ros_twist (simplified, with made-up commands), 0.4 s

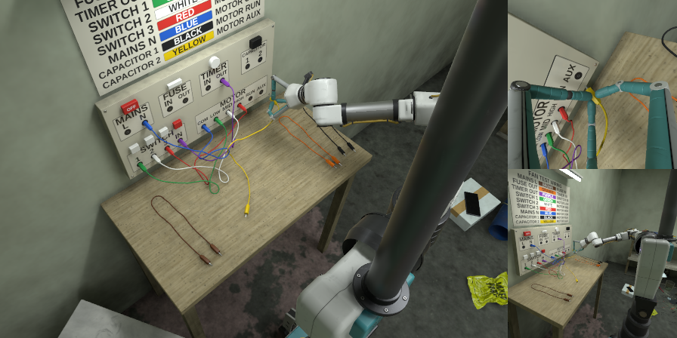R 693 -426 100, 75 -1 -66, -66 2 -75, 8, tips 0 -7 165, 11 6 167, -10 4 167. Base. Camera -17 295 1036, 44 -41 -80, -66 -75 1

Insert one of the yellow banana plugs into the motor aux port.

twist: {linear: {x: 0.018, y: -0.002, z: -0.007}, angular: {x: 0.00, y: 0.00, z: 0.00}}
gripper: {position: 0.000}
thumb: {thumb_x: 0.000, thumb_y: 0.000, thumb_z: 0.000}
index: {index_x: 0.000, index_y: 0.000, index_z: 0.000}
middle: {middle_x: 0.001, middle_y: 0.003, middle_z: 0.002}
cmd_vel: {linear: {x: 0.000, y: 0.000}, angular: {z: 0.000}}
